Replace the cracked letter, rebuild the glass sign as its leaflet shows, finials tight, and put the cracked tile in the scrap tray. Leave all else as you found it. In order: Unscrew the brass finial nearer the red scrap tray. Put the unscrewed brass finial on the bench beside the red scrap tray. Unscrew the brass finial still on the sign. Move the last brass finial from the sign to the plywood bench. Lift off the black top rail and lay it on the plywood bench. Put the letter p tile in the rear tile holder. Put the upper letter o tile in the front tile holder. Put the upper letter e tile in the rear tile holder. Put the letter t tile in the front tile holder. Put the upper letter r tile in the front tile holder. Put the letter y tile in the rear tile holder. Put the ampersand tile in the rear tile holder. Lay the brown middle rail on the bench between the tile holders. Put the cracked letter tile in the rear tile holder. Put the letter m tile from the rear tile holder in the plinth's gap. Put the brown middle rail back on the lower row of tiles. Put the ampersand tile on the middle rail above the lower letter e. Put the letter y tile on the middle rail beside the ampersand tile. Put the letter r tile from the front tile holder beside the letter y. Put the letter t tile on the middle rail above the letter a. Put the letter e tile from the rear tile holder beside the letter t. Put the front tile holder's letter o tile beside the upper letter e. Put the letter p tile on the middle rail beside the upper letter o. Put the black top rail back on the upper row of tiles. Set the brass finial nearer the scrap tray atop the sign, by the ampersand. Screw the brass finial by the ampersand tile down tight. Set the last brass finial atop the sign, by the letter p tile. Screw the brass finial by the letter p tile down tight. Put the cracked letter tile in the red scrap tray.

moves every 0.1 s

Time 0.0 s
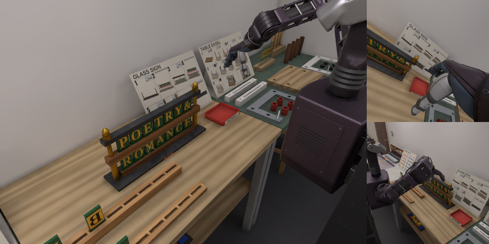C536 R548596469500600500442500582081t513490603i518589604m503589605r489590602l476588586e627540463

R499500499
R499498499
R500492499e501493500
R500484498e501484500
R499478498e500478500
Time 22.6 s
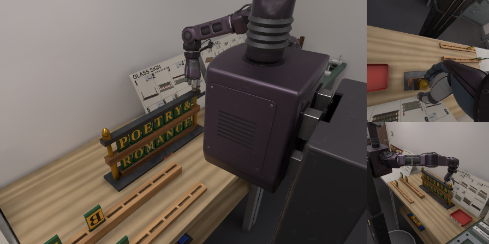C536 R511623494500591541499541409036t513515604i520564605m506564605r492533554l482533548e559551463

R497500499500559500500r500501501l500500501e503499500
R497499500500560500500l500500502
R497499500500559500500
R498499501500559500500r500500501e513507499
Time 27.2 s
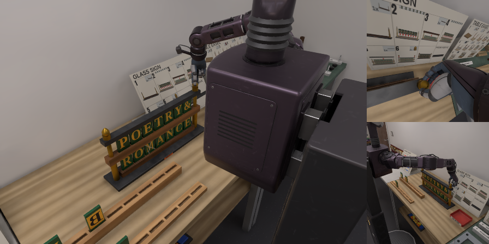C536 R512623495503591459494541591019t513524604i520555605m504557605r492533549l482533544e569551461

R496499497500441501500t500519493r499501499l500501499
R497499497500441501500
R497499496500441500500
R498499496500441500500
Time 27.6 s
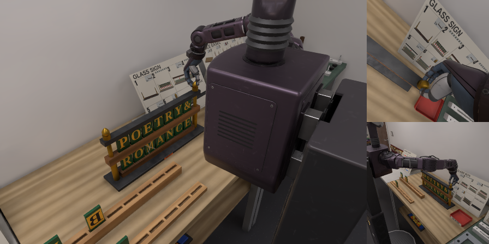C536 R511623495533591475429541557018t513524604i520554605m504557605r491534548l482534543e570553461

R498499495500441500500r500501499l500501499
R499499495500441500500
R500499495500440500500t499515495i499491497m501491497r500501499e490501502
R500499495500440500500t499513496i499492497m501492497r500501499e489499502
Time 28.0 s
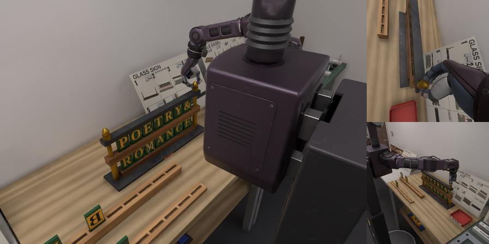C536 R511622494540591507410541485019t512524604i520554605m504557605r492535547l482535542e568555462

R501499496500441500500e488499502
R502499496500441500500r500501500e489501502
R503499496500440500500i499492498e489500502
R503499497500440499500t500516495i498491498m500491497
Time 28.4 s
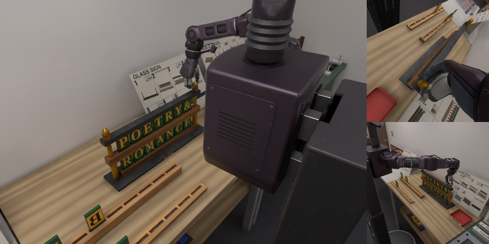C536 R511622494522591534450540424019t512524604i520554605m505557605r492536547l482535542e564555462

R503499498500440499500t500518494i498490497m500489496
R503499498500440500500t500516495m500490497e492494500
R503500499500440500500t500518494i499489496m500489496
R503499500501440500500t500519493i498488496e495490500
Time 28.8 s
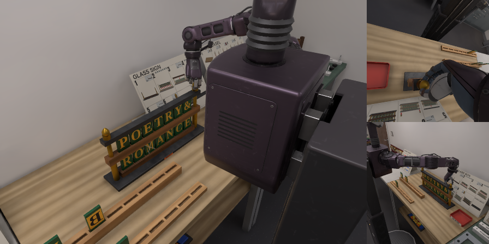C536 R512622494489591539523541412018t512524604i520554605m505556605r492536547l482535542e561553463

R502500501501448499500e494490500
R501499500501469499500i498489496
R499499500501488499500
hold
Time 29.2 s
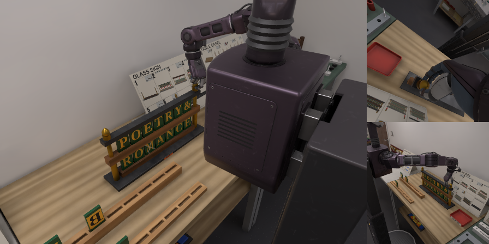C536 R512622494476591532555540427018t512524604i520554605m505557605r492536547l482535542e560551463

R499500499
Rt500517495i499489497m500490496
Rt500508498i499495499m500495499
Rt500499500i500501500m500501500
Rt500498500i500503500m500503500
R499500499500500500500t500496500i500505500m500505500
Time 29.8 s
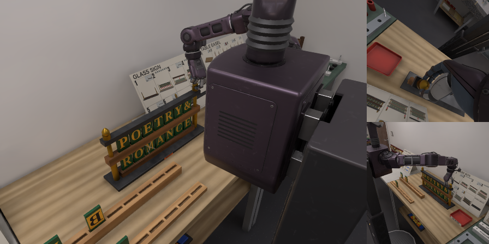C536 R512622494476591533555541427022t513522604i520557605m505558605r492536547l482535542e559551463

Rt500493500i500508500m500507500r500500501l500500502
R500499499t500493500i499508500m500505500r500498505l500499502
Ri500505500r500499504l501498505
R500499499500501500500i500501500l500499503
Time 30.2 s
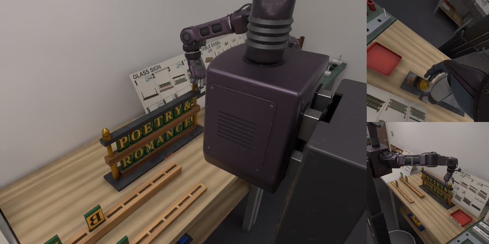C536 R512622494476591532555541427036t512516604i520565605m505564605r492535551l482533546e559551463

R499499498500517500500m501500500r500498503l501498503
R498499497500539500500r500498503l500499502
R497500497500553500500l501499502e500500500
R497500498500558500500
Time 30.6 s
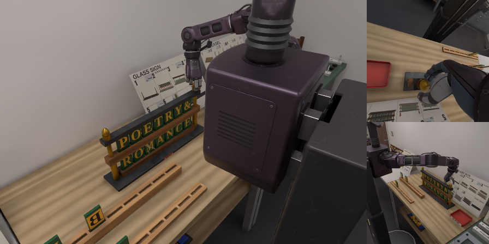C536 R512623494496591540509541409036t512515604i520564605m506564605r492533554l482532549e559551463

R496499499501559500500r500501501l500500501
R497499500500560500500e507500499
R498499500500560500500r500501501
R498499501500559500500l500501501
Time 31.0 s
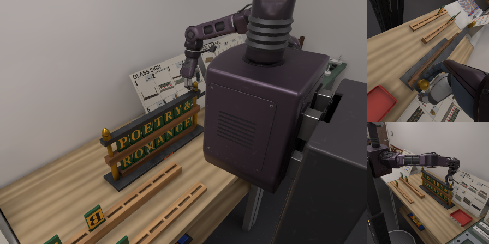C536 R511622494528591530438541433036t512515604i520564605m506564605r492534555l482532549e561551462

R498499501500559500500e513506499
R498499501500559500500
R499499502501559500500e515507498
R500499502501559500500
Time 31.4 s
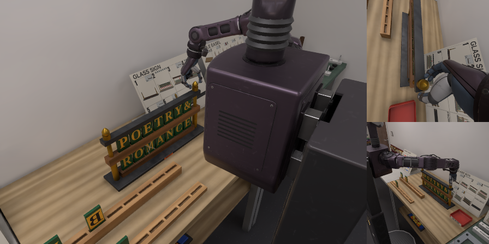C536 R511622495542591500409542500036t512515604i520564605m506564605r492534555l482533550e566553462

R500499502500559500500
R501499501500559501500
R501499501501559501500
R502500501501560500500
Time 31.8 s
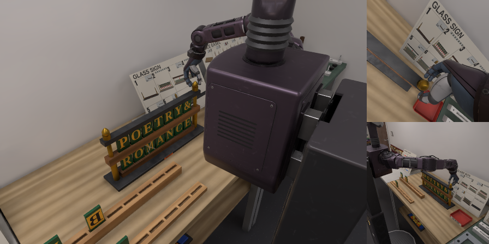C536 R511622495527591470439541568036t512515604i520564605m506564605r492534555l482533550e570553461

R503500500500560500500
R503499500500559500500
R503499499500559500500
R502500498500559500500e494497501
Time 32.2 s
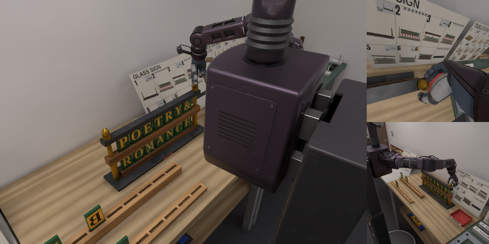C536 R512622495496591459509541591036t512515604i520564605m506564605r492534555l482533550e570553461

R502500498500560500500
R502499498500560500500e489495502
R503499497500559500500
R502499496500558499500e490496501
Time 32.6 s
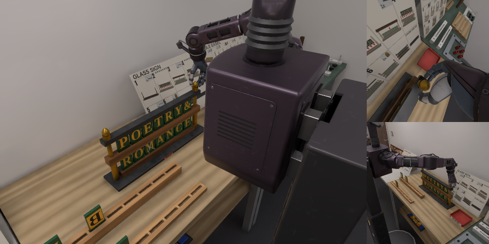C536 R512622495467591475573541554036t512515604i520564605m506564605r492534555l482533550e567552462

R502500495500558499500e487497502
R501499495500559499500e487493501
R500499496500543500500
R499499498500519500500
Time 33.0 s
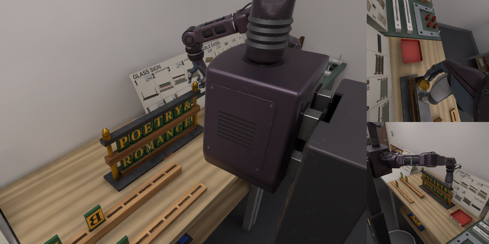C536 R512622494459591501591541496036t512515604i520564605m506564605r492534555l482533550e562550462

R500500499500505500500
hold
hold
Rt500504501i500494500m500495500
hold
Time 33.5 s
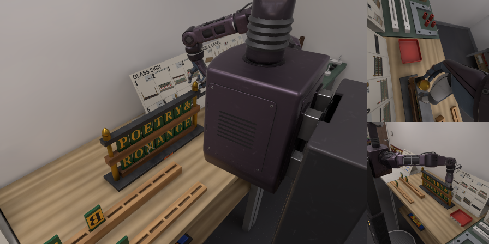C536 R512622494459591502591541494035t512515604i520563606m506563605r492534555l482533550e562550462

Rt500504500i500494500m500495500
Rt500505500i500494500m500495500
Rt500505500i500494500m500495500
Ri500499500m499500500
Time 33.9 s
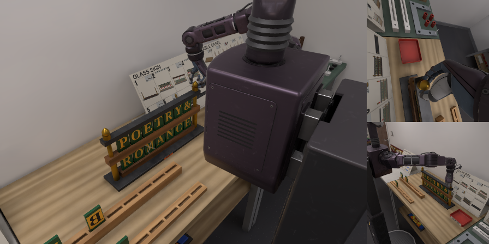C536 R512622494459591502591541494023t513521605i520556606m506558606r492534555l482533550e562550462

Rt500505500
Rt500505499i499495499m500496499
Rt501511497i499490498m500492498r500500498l500500498
Rt501511496i499489497m500491497l501500498
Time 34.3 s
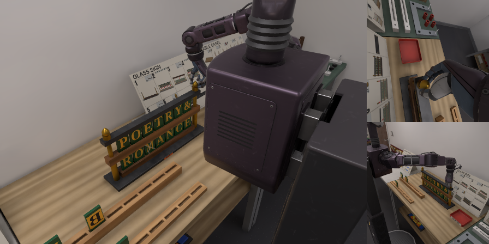C536 R512622494459591502591541495020t513524605i520555606m505558606r492534555l482533550e562550462

R499499499500493500500t501514496i498490497m500490497r500500497
R499499500500472500500t501516495i498490497m500490496l501501498
R498499502501452500500t501517494i498490497r500500498
R497499502501442501500t502519493i498488496m500488495r500500498l500500498e511498498
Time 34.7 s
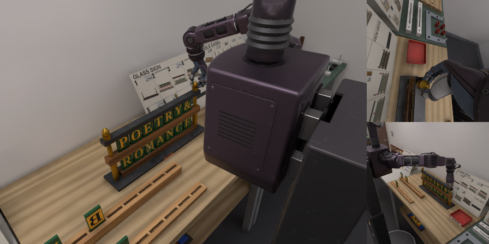C536 R512622495461591488588541525019t513524604i520554606m505557606r492534552l483534547e564550462

R497499502500440501500t502520493r500500498l500500498
R496499501500440500500r500500498
R496499500500440500500i498487496m500487495r500500498l500500498
R495499499500440501500r500500498
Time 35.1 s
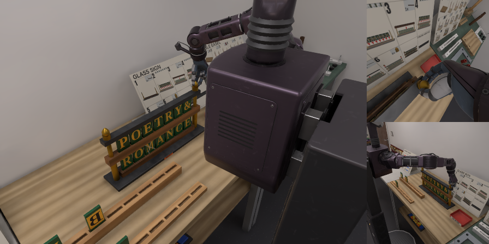C536 R512622495483591463540541582019t513524604i520554606m505557606r492534550l482534545e568551461

R495499499500441501500
R495499498500441501500
R496499497500441500500
R496499496500441500500i498488496r500501499l500501499
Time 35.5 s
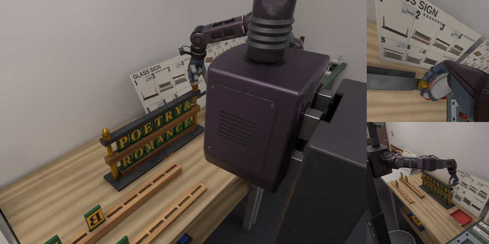C536 R511622495516591462466541584019t513524604i521553606m505557606r492534548l482534544e570553461

R497499495500441501500
R498499495500442501500e497502501
R499499495500441500500e495501501
R499499495500441500500r499501499e492503502
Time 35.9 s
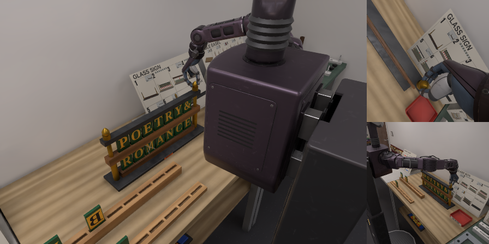C536 R511622495538591486415541532018t513524604i521553606m505557606r492535547l482535543e569554461

R500499495500440500500e491503502
R501499495500440500500
R502499495500440500500
R502499496500441499500e489500501
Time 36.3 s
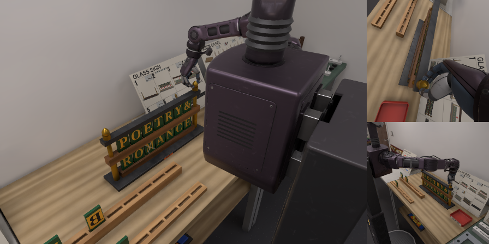C536 R511622494536591519419540458018t513524604i521553606m505556606r491535547l482535543e566555462

R503499496500441499500e487497502
R503499497500440500500
R504499498500441500500
R504499499500440500500e492494500
